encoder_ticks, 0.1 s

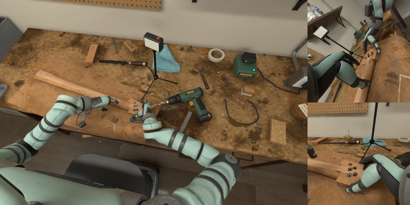R joints 37 45 -66 118 16 -61 139, 423 -39 26, 16 69 -71, 97 -23 1, 67, tips 12 0 105, 17 79 106, 2 80 105. L joints 15 28 -26 130 58 -83 22, 390 79 83, 22 -15 -96, -62 74 -26, 33, tips 13 -8 105, 13 -72 105, 5 -36 62. Torso joints 335. Base. Camera 119 -211 750, 44 12 -89, 20 -98 -4
2463,2563,1292,3396,2234,1352,3629,67,12,0,105,17,79,106,2,80,105,2221,2369,1758,3522,2710,1099,2302,33,13,-8,105,13,-72,105,5,-36,62,335,0,0,2048

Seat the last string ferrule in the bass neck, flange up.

2463,2563,1292,3398,2232,1351,3629,52,13,27,104,18,61,106,2,70,105,2194,2428,1771,3558,2710,1088,2276,16,13,-20,105,13,-59,105,5,-36,62,335,0,0,2048
